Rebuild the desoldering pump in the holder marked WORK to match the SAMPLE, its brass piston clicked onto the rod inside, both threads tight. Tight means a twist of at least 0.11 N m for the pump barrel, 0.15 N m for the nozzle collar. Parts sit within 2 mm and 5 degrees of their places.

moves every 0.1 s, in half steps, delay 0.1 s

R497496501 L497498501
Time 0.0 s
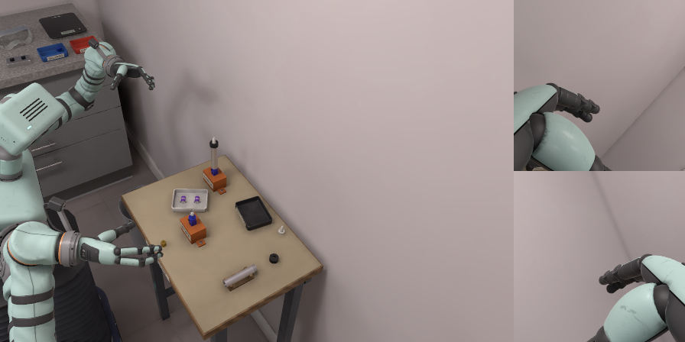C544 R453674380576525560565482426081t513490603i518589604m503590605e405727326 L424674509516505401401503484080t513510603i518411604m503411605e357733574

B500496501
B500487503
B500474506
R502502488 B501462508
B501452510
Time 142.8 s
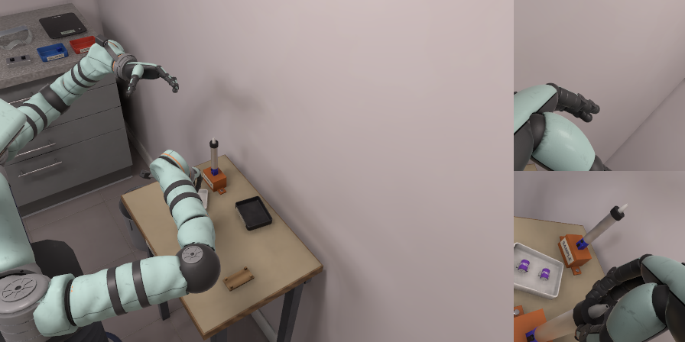C544 R466725457499600499553501585020t512523604i520557605m505555605e479678365 L448646465525504403403503475080t513510603i518411604m503411605e362696519

R498496499499608497500
R498496499499608497500
R498496499499608497500
R500496500497608496500t504513496
R500496500497602496500e415462583
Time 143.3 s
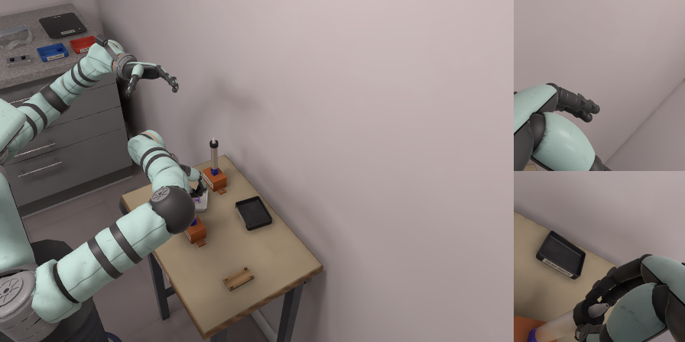C544 R466725458499600500599501488020t512523604i520557605m505555605e462660391 L447646465525504403403503475080t513510603i518411604m503411605e362695519

R498494499499562497500
R499494497501522498500
hold
hold
hold
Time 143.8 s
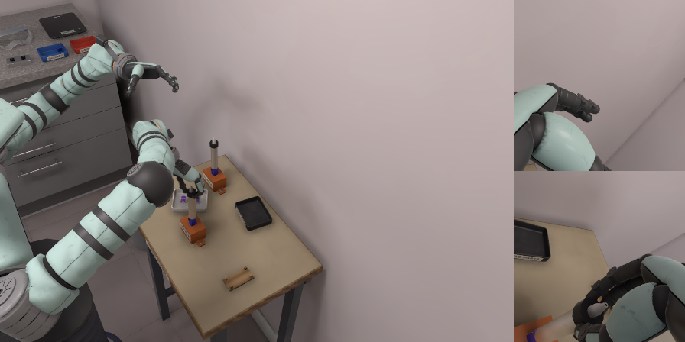C544 R466725458500600500592500460020t513523604i520557605m505555605e455656397 L448647465525504403403503475080t513510603i518411604m503411605e362695518

hold
R498496499500492500500t501507498i499496499m500498499
R499496497500478500500t500499500i500499500m500499500
R500496496500448500500i500501500m500501500
R500498496500420500500t500499500i500502500m500502500
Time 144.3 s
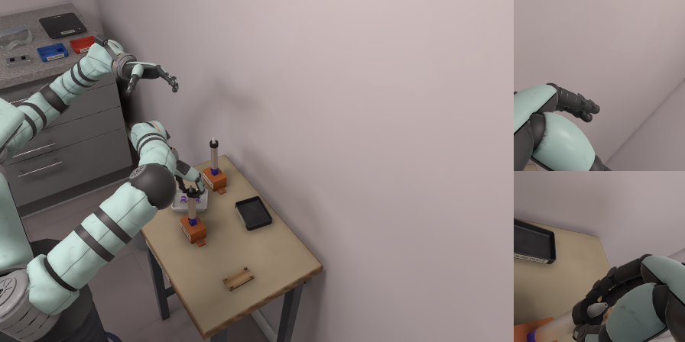C544 R466725458500600500596500473022t513522604i520558605m505555605e456657396 L447646465525504403403503475080t513510603i518411604m503411605e362695518

R500498496499406502500t500499500i500502500m500503500
R500498496501404503500t500498500i500503500m500503500
R500498496502404501500t500497500m500503500
R500498496502404501500t500498500i500501500
R499498497501404503500i500499500
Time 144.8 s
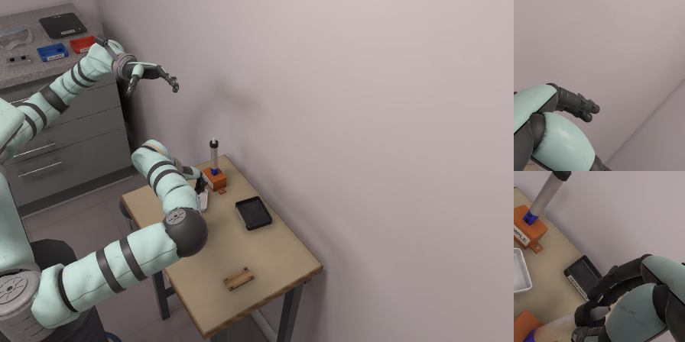C544 R466725458500600499581500559028t513519604i520561605m505559605e473667377 L448646465525504403403503475080t513510603i518411604m503411605e361695518

R499498497502404501500i500499500m500501500
R499498497502404501500t499499500
R500498496501404503500
R501498498501404503500
R500498500501404503500
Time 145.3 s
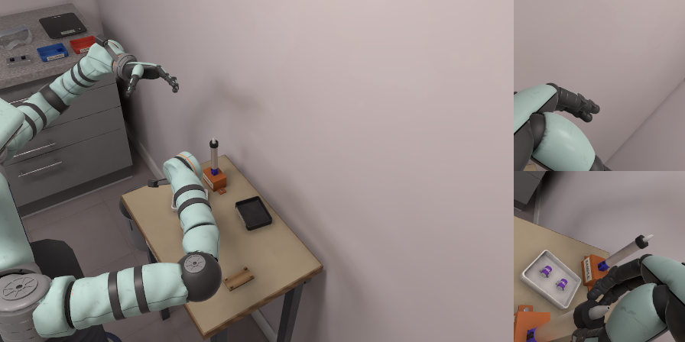C544 R466725457501600499501501600030t513518604i520560605m505560605e480680362 L448646465525504403403503475080t513510603i518411604m503411605e361695518

R500498500501404503500
R498498499501404503500
R498498499499404502500
R498498499500404500500
R496496500500404500500
